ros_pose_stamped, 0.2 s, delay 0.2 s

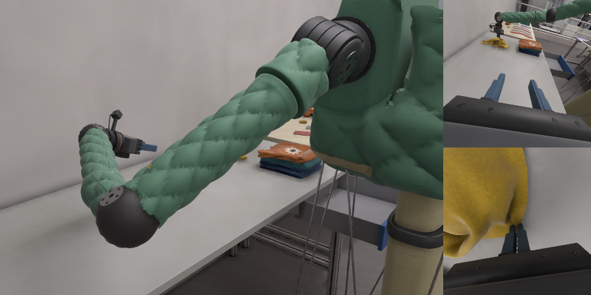R 915 -508 815, 0 0 -100, 79 -61 0, 4. L 680 262 1052, 1 -94 -34, -100 -1 0, 50. Base. Camera -353 1113 1473, 61 -73 -31, -77 -64 0
right_pose: {position: {x: 0.9146, y: -0.5084, z: 0.8153}, orientation: {x: 0.897, y: 0.442, z: 0.001, w: 0.002}}
right_gripper: {position: 0.0041}
left_pose: {position: {x: 0.6801, y: 0.2619, z: 1.0519}, orientation: {x: 0.580, y: -0.577, z: 0.408, w: 0.405}}
left_gripper: {position: 0.0500}
base: {forward: 0.0000, left: 0.0000, turn_left: 0.000}

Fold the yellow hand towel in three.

right_pose: {position: {x: 0.9146, y: -0.5066, z: 0.8209}, orientation: {x: 0.897, y: 0.442, z: 0.000, w: 0.002}}
left_pose: {position: {x: 0.6802, y: 0.2618, z: 1.0518}, orientation: {x: 0.580, y: -0.577, z: 0.408, w: 0.405}}
